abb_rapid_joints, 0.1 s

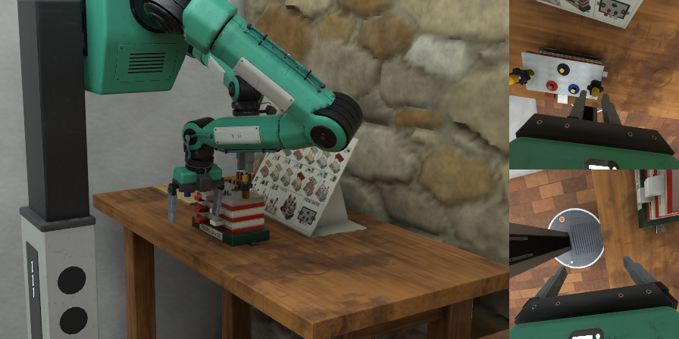R joints 48 32 -116 130 -153 73 22, 198 -66 946, -1 19 -98, 100 0 -1, 110. L joints 74 21 -110 114 66 -73 98, 399 26 1025, -1 0 -100, 0 -100 0, 30. Torso joints 897. Base. Camera -639 -1700 1457, 51 83 -21, 85 -53 0
T_ROB_R: MoveAbsJ [47.6,32.1,-116.4,130.2,-153.1,72.5,22.1], vmax, fine, tool0;
T_ROB_R: g_MoveTo 109.7;
T_ROB_L: MoveAbsJ [74.4,21.3,-110.1,113.8,65.9,-73.1,98.4], vmax, fine, tool0;
T_ROB_L: g_MoveTo 29.7;
Set_torso [897.2];
Set_base [0.0,0.0,0.0];

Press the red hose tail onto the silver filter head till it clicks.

T_ROB_R: MoveAbsJ [47.6,32.0,-116.3,130.1,-153.1,72.6,22.1], vmax, fine, tool0;
T_ROB_R: g_MoveTo 110.0;
T_ROB_L: MoveAbsJ [76.7,26.3,-109.3,117.5,67.6,-73.9,96.2], vmax, fine, tool0;
Set_base [-0.1,0.2,0.0];
